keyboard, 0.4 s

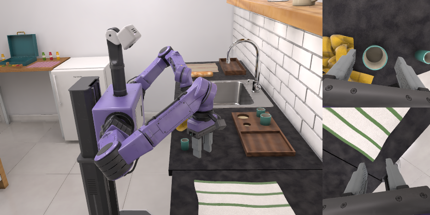R 111 508 831, 0 100 0, -76 0 -65, 40. L 136 578 1266, 26 95 -17, -56 0 -83, 82. Base. Camera 680, -2 38 92, 100 5 0

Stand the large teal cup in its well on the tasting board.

L> a1 f30
